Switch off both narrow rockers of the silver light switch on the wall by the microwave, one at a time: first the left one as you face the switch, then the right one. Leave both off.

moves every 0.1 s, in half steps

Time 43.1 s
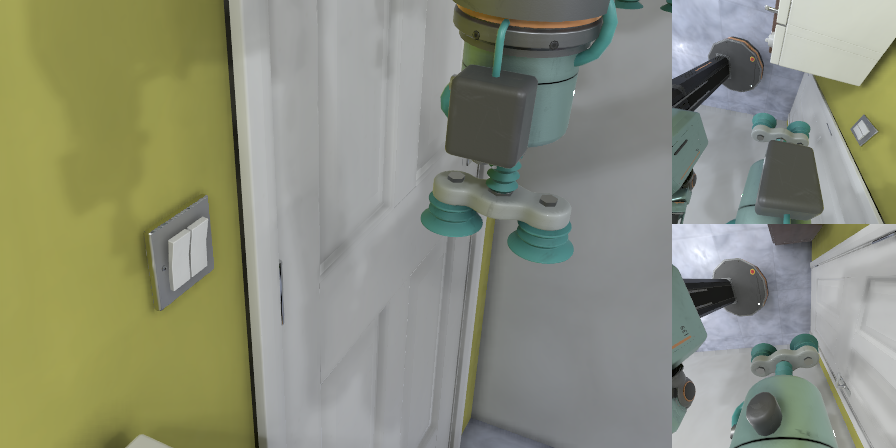C530 R577542430499600499406499533040e654492438 L522549334499600504413497549040e596492339

hold
hold
Le512494488
Le519490481
Le519490481
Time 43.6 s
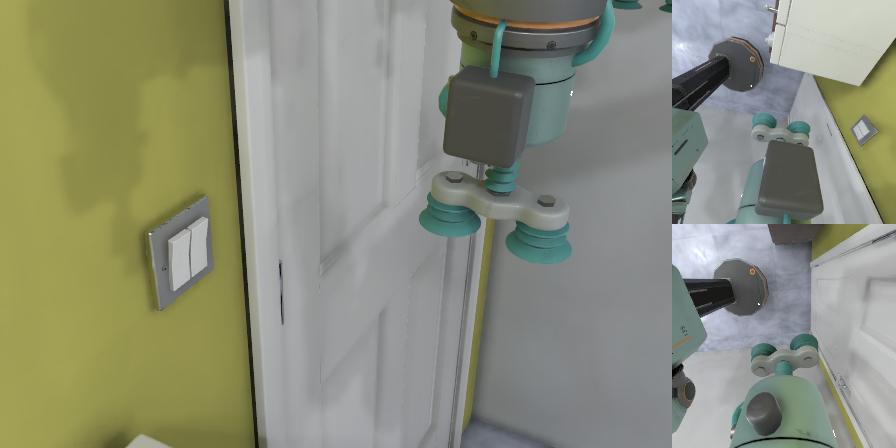C530 R577542430499600499406500533040e654492438 L521549334499600504413497549040e598491337

L497506510501500504500
L484522526502500512500
L467540546503498521500
L454554564504498527500
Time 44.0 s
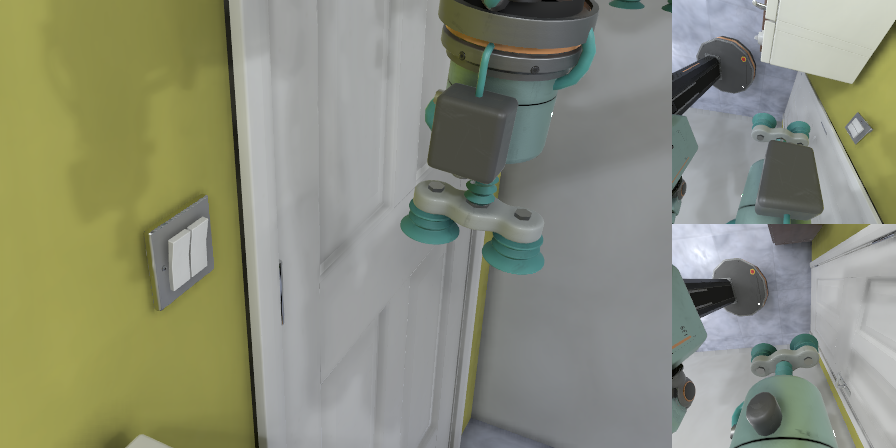C530 R577542429499600499406499533040e654492438 L518553339491599506413489548040e599491342

L448562575505498531500
L446566577507500535500
L446566575507500535500
L446564573507498535500
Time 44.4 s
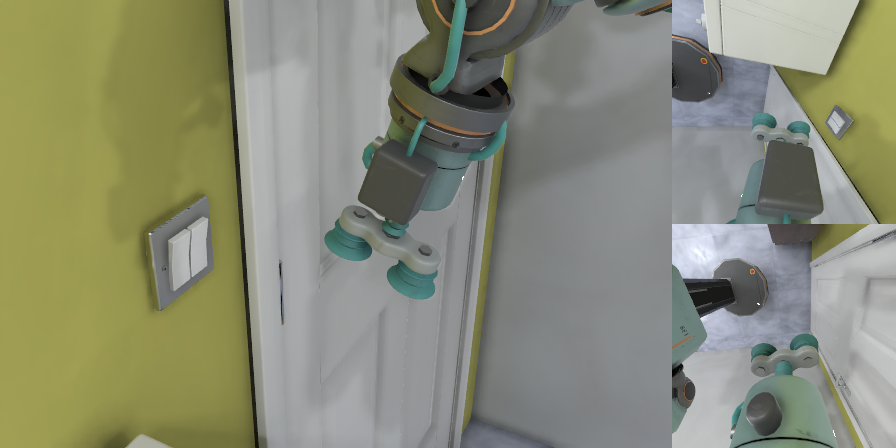C530 R577542430499600499406499533040e654492438 L507567355468594510418468547040e597497357

L446566575507498535500
L446566577507498535500e483532546
L446566577509498536500e478526527
L446566575509500536500e468524513
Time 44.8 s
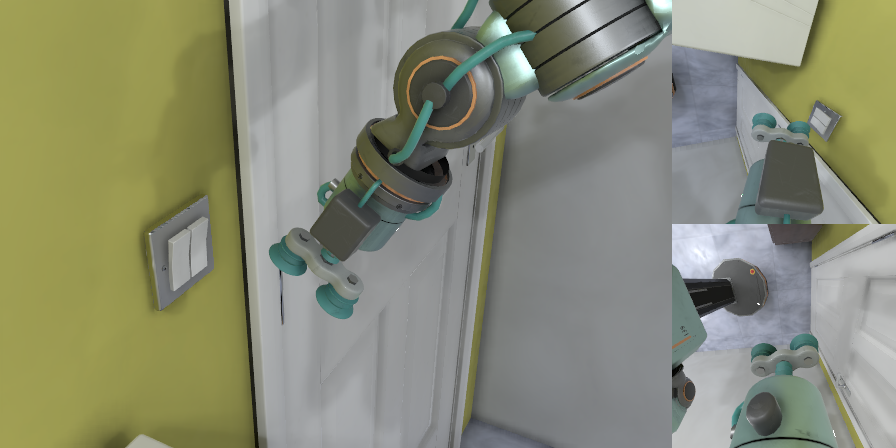C530 R577542430499600499406499533040e654492438 L495581370446583513428446544040e593503366

L451560567507500531500e463522504
L461548555504498525500e465522503
L476530537504498517500e477518507
L491512519503500509500
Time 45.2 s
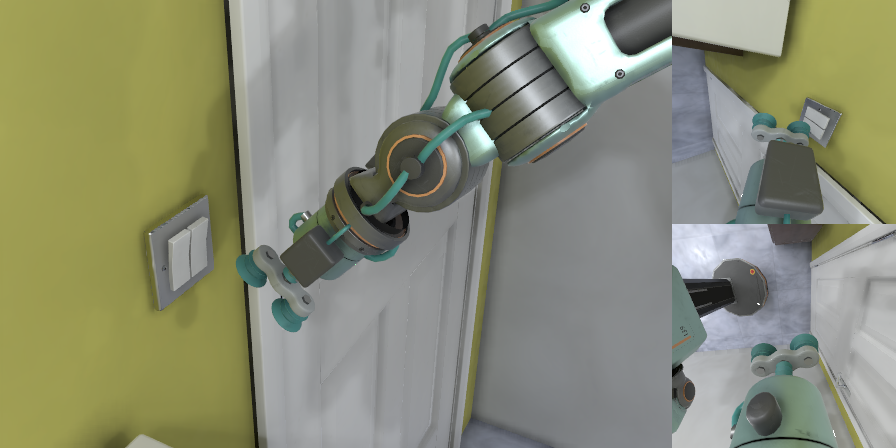C530 R576542430499600499406499533040e654492438 L487591382432572516438433541040e587508367

L499500506
hold
L500500498
hold
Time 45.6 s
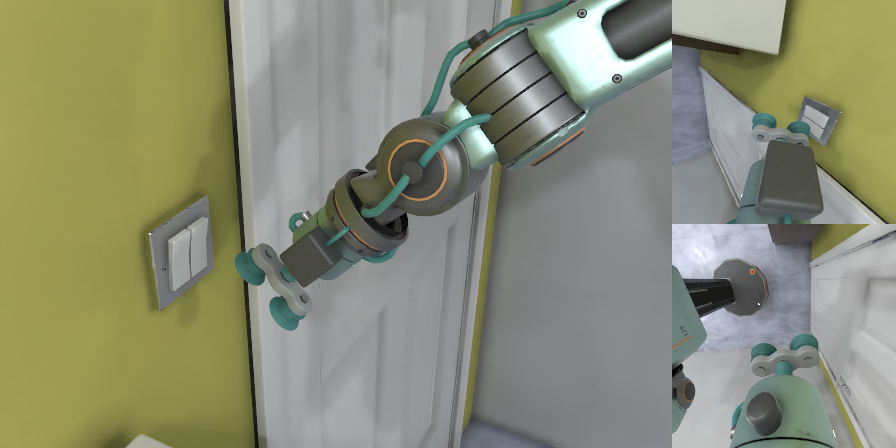C530 R577542430499600499406499533040e654492438 L487591382431571516439432541040e586508368

hold
hold
L500500500
hold
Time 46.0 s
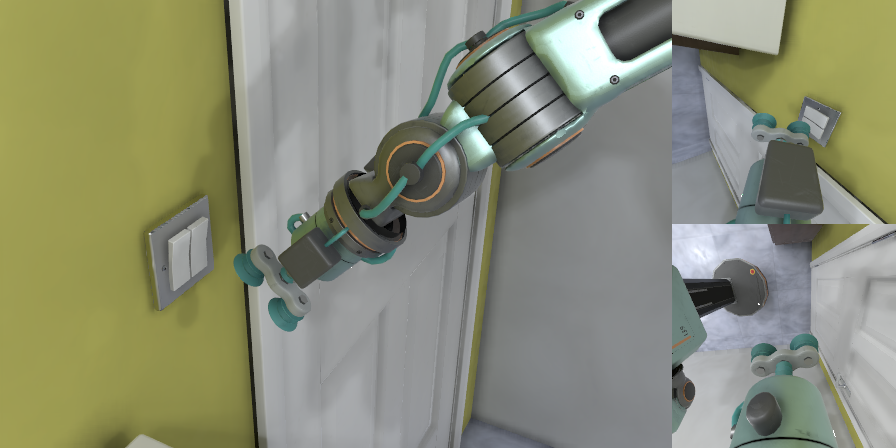C530 R577542430499600499406499533040e654492438 L487592382431571516439432541040e586508368

hold
hold
L480506513
L458512526
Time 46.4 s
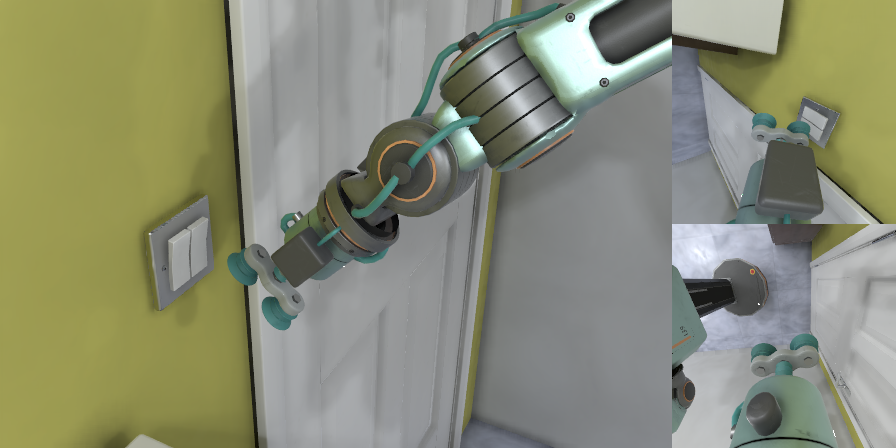C530 R577542429499600499406499533040e654492438 L484592384432571516439432541040e585509368

L445516532
L443514532
L451508529
L464502521
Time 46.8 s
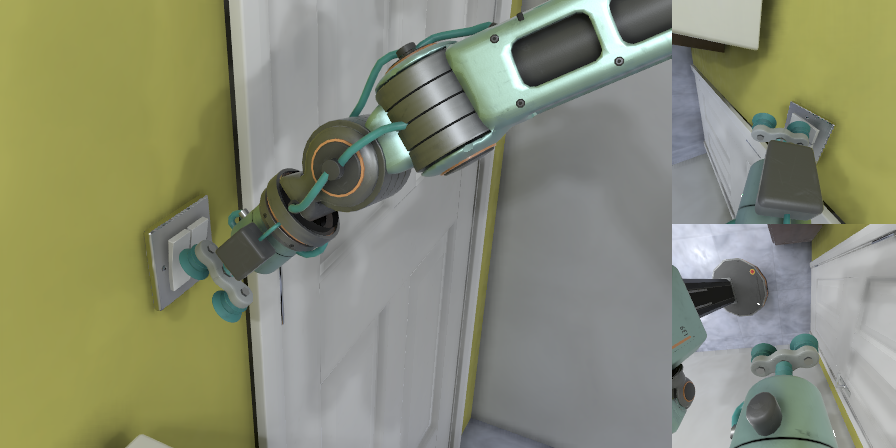C530 R576543430499600499406500533040e654492438 L473595391432571516439432541040e576517369

L476500514500500502500
L482498511
L484496510
L487500508
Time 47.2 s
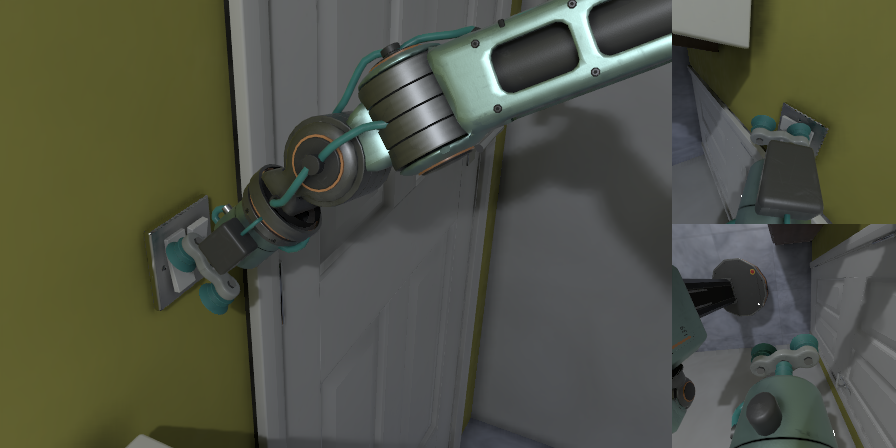C530 R577542429499600499406499533040e654492438 L470595392431571516439432541040e573520369

hold
hold
hold
L509498497
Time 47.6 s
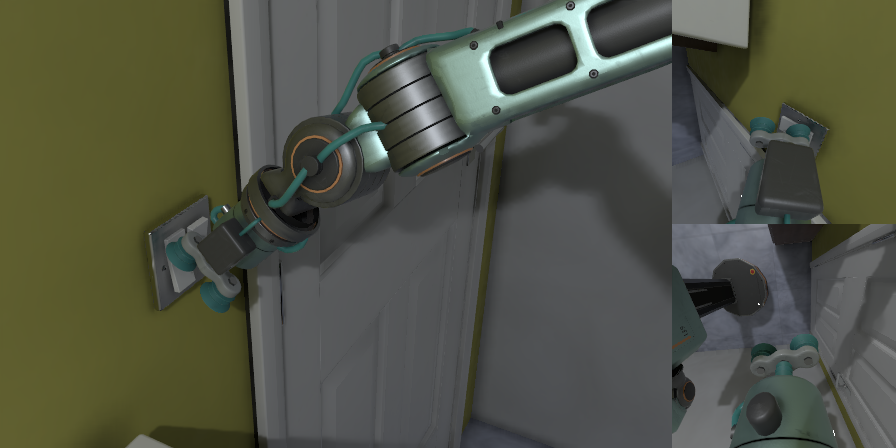C530 R577542429499600499406499533040e654492438 L470595392431570516440431541040e573520369

L524500491
L535502497
L541498508e532486517
L535498524e527494522
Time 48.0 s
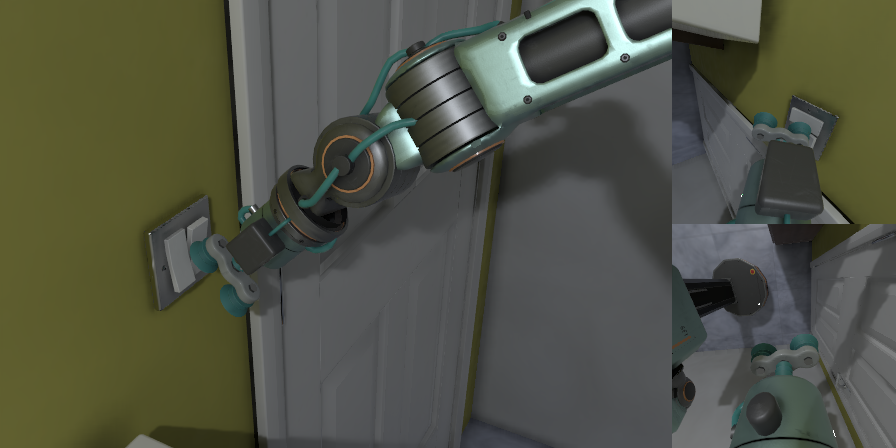C530 R577542430499600499406500533040e654492438 L476595393431571516440432541040e578517371

L521498536e514498512
L499500534e494502497
L482502524e485510494
L478502513
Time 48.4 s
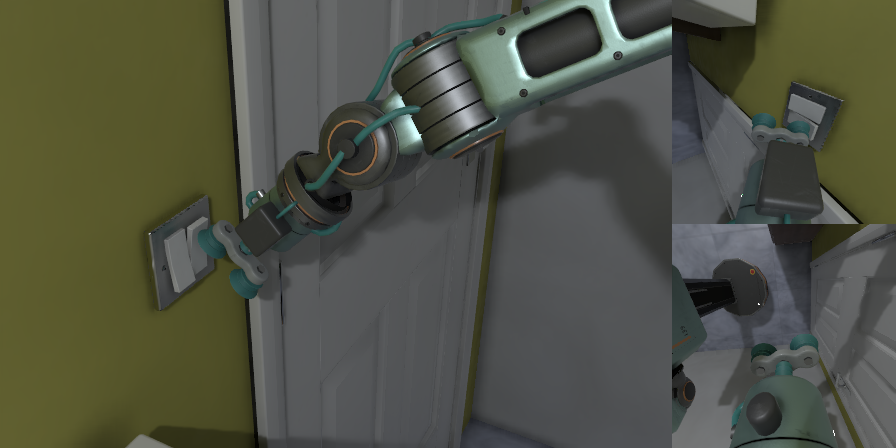C530 R577542430499600499406499533040e654492438 L476595399431571516439432541040e578517371

L480500509
L484496510
L489498508
hold
